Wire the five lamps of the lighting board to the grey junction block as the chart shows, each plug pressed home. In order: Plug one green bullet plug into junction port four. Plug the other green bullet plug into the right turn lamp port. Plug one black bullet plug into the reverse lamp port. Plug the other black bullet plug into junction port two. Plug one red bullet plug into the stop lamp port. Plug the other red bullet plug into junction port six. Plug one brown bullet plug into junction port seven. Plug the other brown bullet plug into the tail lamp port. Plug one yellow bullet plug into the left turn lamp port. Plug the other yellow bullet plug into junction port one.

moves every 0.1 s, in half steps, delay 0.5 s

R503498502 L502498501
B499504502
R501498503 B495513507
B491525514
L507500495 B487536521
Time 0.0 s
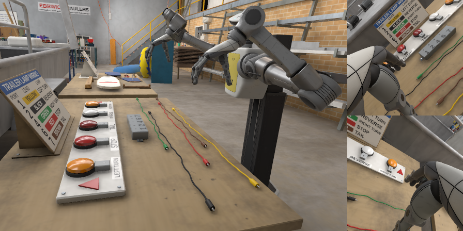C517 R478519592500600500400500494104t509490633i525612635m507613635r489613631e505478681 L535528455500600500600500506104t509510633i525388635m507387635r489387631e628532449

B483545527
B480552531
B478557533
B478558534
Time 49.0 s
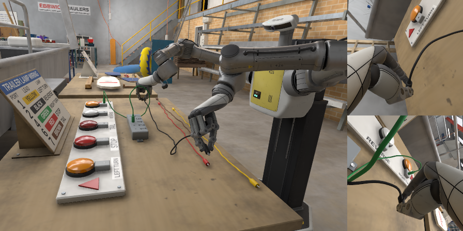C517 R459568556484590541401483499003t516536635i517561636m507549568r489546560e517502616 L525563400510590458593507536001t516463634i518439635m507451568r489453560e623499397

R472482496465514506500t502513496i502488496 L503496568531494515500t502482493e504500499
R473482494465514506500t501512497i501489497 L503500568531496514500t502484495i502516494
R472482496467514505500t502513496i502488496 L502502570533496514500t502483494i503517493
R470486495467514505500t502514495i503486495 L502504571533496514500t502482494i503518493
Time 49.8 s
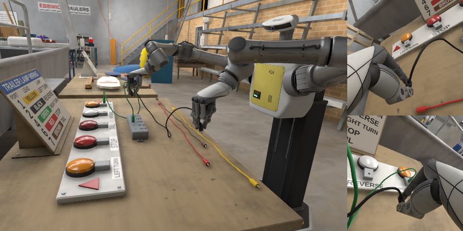C517 R446560551481598496406483529002t516537635i517562636m507548568r489546560e518507624 L525560431491600503588506547001t516463634i517438635m507451567r489453560e626499396

R461510490467514507500t503520494i503481493 L501506588531496514500t501489496i502511496e473514500
R461520490469512505500t503522492i504480492 L502506584528498512500t501492497i501509497
R466530490471512506500t503522493 L505504575522498511500t501492498
R470532489480508504500t503521493i500479491 L503504559517498507500t501491498
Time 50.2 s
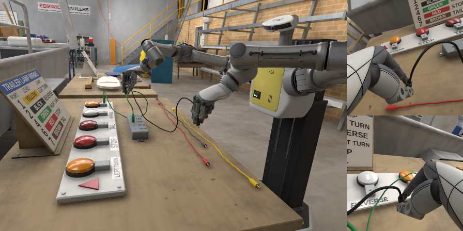C517 R438558548476594475410489543002t516536635i518561636m507548568r489546560e518511626 L525561448480594526586505552001t516462634i517438636m507451567r489453560e625502396

R474526490491504503500t503520493i497478491 L502502542511498505500
R485514494 L501500523
L503500509502500501500
Rt504518494i495481491
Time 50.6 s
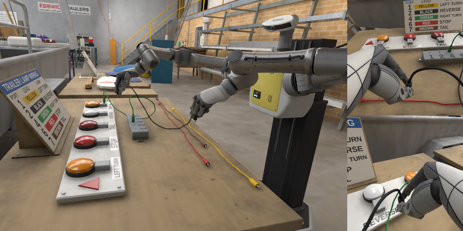C517 R429560545470584456415497553001t516538635i523561637m507548568r489546560e517517625 L524562467470585544584501555002t516463634i517438635m507451567r489453560e619505396

Rt505512496i494487494
Rt505510497i496489496
Rt505511497i501490497
Rt505512497
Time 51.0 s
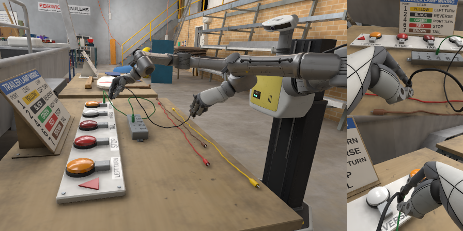C517 R424565542467581451417500556000t516538635i526560637m507548568r489546560e516521622 L524563475467580549583500556002t516463635i517438635m507451567r489453560e615507397

R502498501t505512497 L502500499
Rt505511497
Rt505511497
R502498501498500499500t505511497
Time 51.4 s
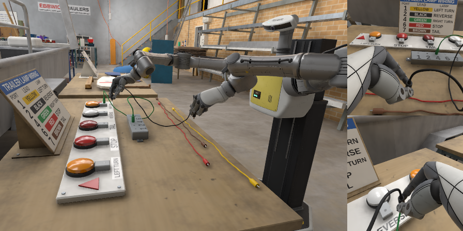C517 R424565543467581451417499556002t516536635i517561636m507548568r489546560e516521622 L524563475467580550583500556002t516463635i517438635m507451567r489453560e615507397

Rt505511497
Rt505511497
Rt505511497
Rt505511497
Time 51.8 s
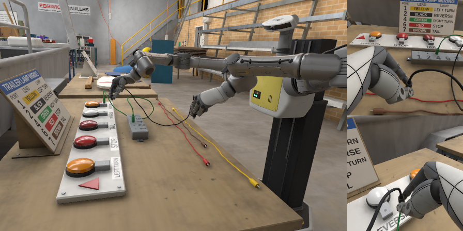C517 R424565543467581451417499556002t516537635i517562636m507548568r489546560e516521622 L524563475467580550583500556002t516463635i517438635m507451567r489453560e615507397

Rt505511497
R499498496t505515496i502485495
R491502483t505515495
R484506468499500502500t505516495
R479512458t505515495
R479518460501500502500t505518494i503481493
R483526468t506521493i504478491
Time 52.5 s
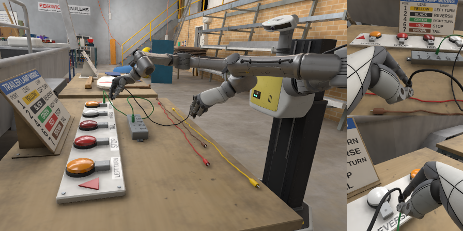C517 R424565542467580451417500556002t516537635i517562636m507548568r489546560e516521622 L524563475467580550583500556002t516463635i517438635m507451567r489453560e615507397

R489530480t506523492i505476490
R498528493t506526490i505473488
R502522501t503525490
R502514501499500502500t502517494i503482493
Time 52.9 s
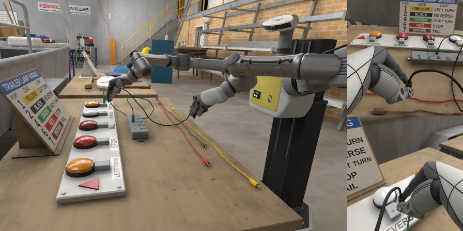C517 R419568535467580450417500555002t516538635i517562637m507548568r489546560e514523612 L524563475467580550583500556002t516463635i517438635m507451567r489453560e615507397

R502510501t502515495i503484494
R502508501t502515495
R504506501t502516495
R503504503t502516495
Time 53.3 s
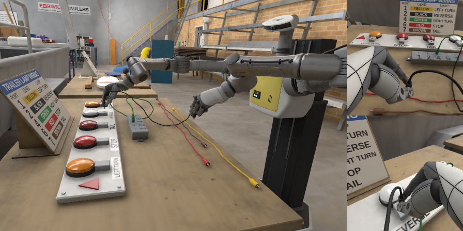C517 R417574531466580451417499556001t516538635i517561636m507548568r489546560e513526608 L524563475467580550583500556002t516463635i517438635m507451567r489453560e615507397

R501502502t502516495
Rt501516495
Rt502517495i502482494
Rt502520493i502479492
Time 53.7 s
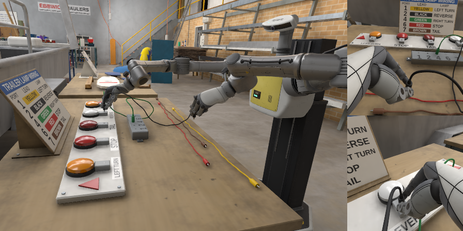C517 R417577531466580451417498555002t516537635i519561636m507548568r489546560e513527607 L524563475467580550583500556002t516463635i517438635m507451567r489453560e615507397

Rt502523492i502477490
Rt503526490i504474488
Rt503529489i504471487
Rt503526490i502475488
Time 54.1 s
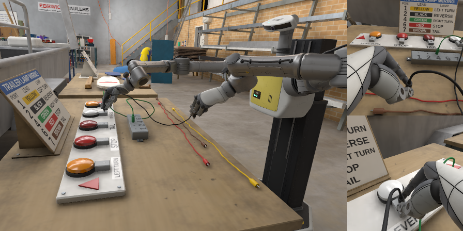C517 R417577531466580451417498555002t516537635i519561636m507548568r489546560e513528607 L524563475467580550583500556002t516463635i517438635m507451567r489453560e615507397

Rt503529489i505472487
Rt504531487i506469485
Rt504531487
Rt504531487 Lt500490497i501508498
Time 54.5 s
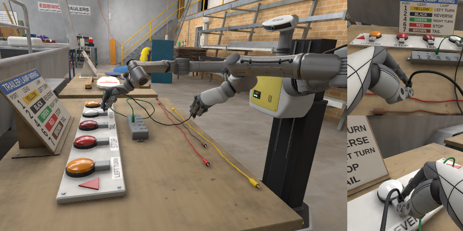C517 R417577531466580451417498555001t516537635i518561636m507548568r489546560e513528607 L524563475467580550583500556002t516463635i517438635m507451567r489453560e615507397

Rt504531487
R502504501t504531487
R502510501t504531487 Lt501491497
R502512501t504531487 Lt500491498
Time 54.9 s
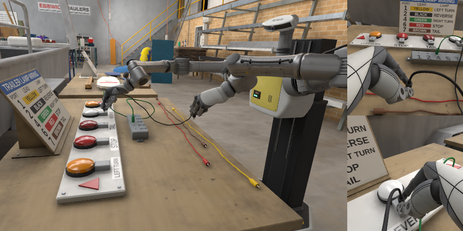C517 R417577531466580451417498556001t516537635i518560636m507548568r489546560e513528607 L524563475467580550583500556002t516463635i517438635m507451567r489453560e615507397

R502512501t504531487 Lt500491498
R502514501t504531487 Lt500491498
R502514501t504531487 Lt500491497
R502516501t504531487 Lt500491497
